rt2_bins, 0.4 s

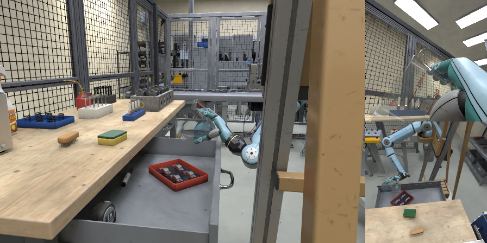R 546 404 189, 26 96 -12, 44 -1 90, 96, tips 16 -16 122, 20 108 123, 3 105 125, -13 104 122, -28 103 103. Camera -429 310 420, 96 15 -21, 16 -99 0

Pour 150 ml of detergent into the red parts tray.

0 121 139 148 146 174 150 8 128 128 128 128 128 128 128 128 128 128 128 128 128 128 128
